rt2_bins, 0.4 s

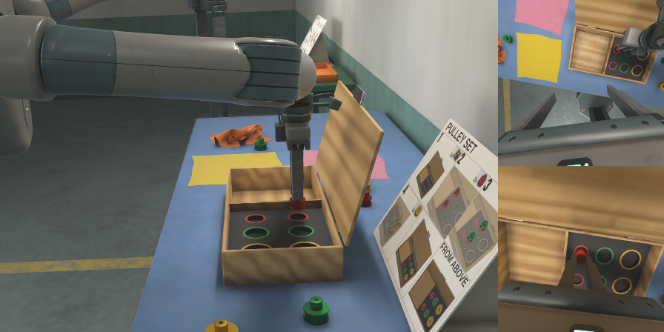R 658 -89 903, 0 0 -100, -33 -94 0, 21. L 547 139 1172, 0 0 -100, 0 -100 0, 128. Base. Camera 177 -1153 1379, 31 89 -33, 94 -34 -4

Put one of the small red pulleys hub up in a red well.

0 128 127 128 128 128 128 225 128 128 128 128 128 128 0 128 128 128
